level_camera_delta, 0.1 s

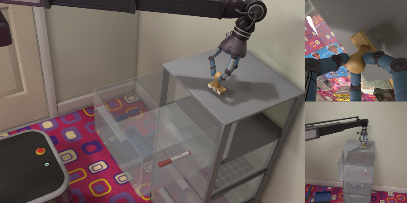R 282 733 1036, -30 94 -18, 85 17 -50, 26, tips 0 -21 146, 19 10 146, -18 10 145. Camera 1031, 4 64 77, 100 -7 0

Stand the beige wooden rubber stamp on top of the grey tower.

R517500510500500500485t500507497i492493496m506496497
